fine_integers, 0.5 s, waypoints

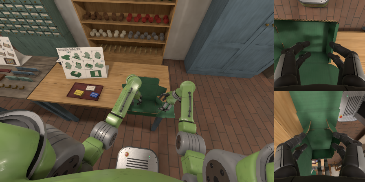R 489 -142 98, 0 41 -91, -100 4 2, 74, tips 19 -45 147, 18 45 146, -18 45 147, -18 -45 147. L 484 76 104, 5 2 -100, -1 100 2, 50, tips 18 33 147, 18 -33 146, -18 -33 147, -18 33 147. Base. Camera 104 8 807, 56 7 -82, 12 -99 0
48902,-14234,9752,-19464,20337,4440,7391,1852,-4492,14669,1842,4499,14647,-1842,4506,14651,-1842,-4497,14667,48379,7633,10395,-139,30903,323,5003,1829,3309,14653,1842,-3294,14649,-1842,-3274,14666,-1842,3304,14679,0,0,0

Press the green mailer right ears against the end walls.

48834,-17585,5035,-20082,20076,3977,7404,1852,-4466,14668,1842,4582,14722,-1842,4432,14667,-1842,-4423,14673,49553,4498,2600,-145,31418,220,5040,1829,3324,14651,1842,-3326,14644,-1842,-3305,14660,-1842,3336,14675,-17,-7,-1
